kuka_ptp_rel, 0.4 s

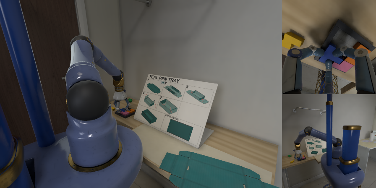R joints -78 61 -39 83 44 52 104, 380 439 14, 0 0 -100, 20 -98 0, 21, tips 0 -21 133, 16 9 133, -14 8 132. Torso joints 491. Base. Camera -40 -386 439, 55 77 -32, 80 -59 -3

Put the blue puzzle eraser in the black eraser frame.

PTP_REL {A1 -0.04, A2 -0.35, A3 -0.12, A4 0.18, A5 -0.16, A6 0.16, A7 -0.02}
GRIP(27.0)
SET_thumb({thumb_x 0.0, thumb_y -6.7, thumb_z 1.5})
SET_index({index_x 6.2, index_y 5.2, index_z 3.2})
SET_middle({middle_x -6.1, middle_y 2.4, middle_z 2.3})
